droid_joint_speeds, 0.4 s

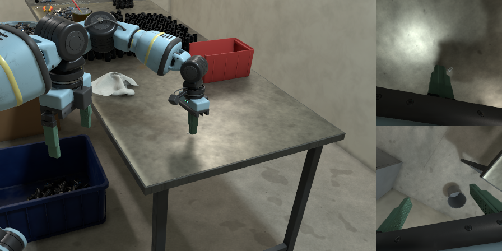R joints 157 9 -89 77 -62 102 -109, 499 0 260, 0 0 -100, 0 100 0, 110. L joints -28 131 44 63 120 -71 -129, 629 485 26, 7 -5 -100, -74 66 -8, 0. Torso joints 243. Camera 912 -612 735, -22 82 -52, 95 30 7

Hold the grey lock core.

[-0.11, -0.02, 0.03, 0.02, 0.03, -0.14, 0.12, 0.36, -0.02, 0.00, 0.00, 0.01, 0.00, 0.02, 0.00, 1.00, 0.000]
